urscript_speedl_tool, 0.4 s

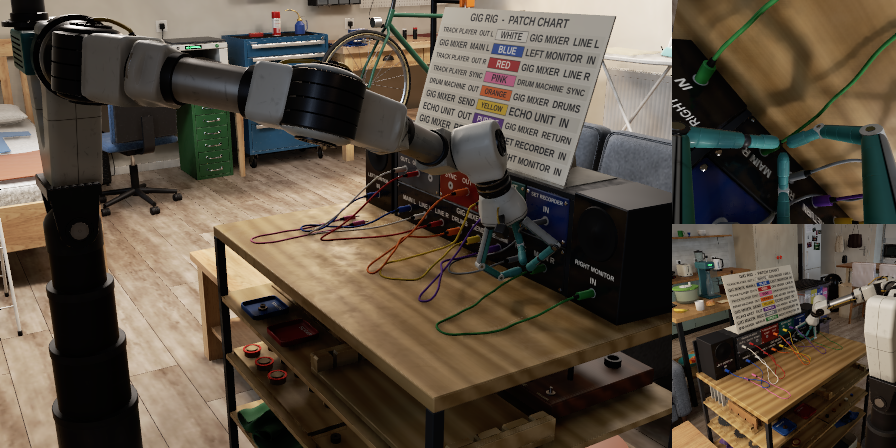R 341 549 1324, 37 91 20, -71 14 69, 13, tips 0 -14 164, 9 5 166, -13 7 163. Base. Camera 569, -1 31 95, 100 2 0

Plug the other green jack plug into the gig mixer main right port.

speedl(in_tool([0.039, 0.024, -0.093, 0.00, 0.02, 0.00]), a=5)
rq_move(229)
set_thumb([0.000, -0.002, 0.003])
set_index([0.000, 0.000, 0.000])
set_middle([0.002, 0.000, 0.006])
set_base([0.000, 0.000, 0.000])
